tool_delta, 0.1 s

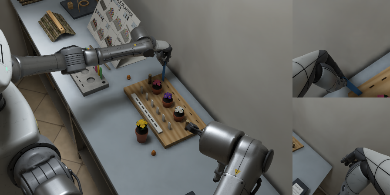R 245 812 520, 0 100 0, 79 0 61, 104, tips 9 -10 133, 25 112 135, 7 113 135, -11 113 131. L 116 1178 1336, 9 99 5, -86 10 -49, 0, tips 17 -44 134, 18 -58 135, 7 -47 79, -11 -43 71. Base. Camera 1327, 2 73 68, 100 -2 0

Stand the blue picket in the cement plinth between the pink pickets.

R500500500500500500500 L501499495t506459475i509539474m500500497r500500498
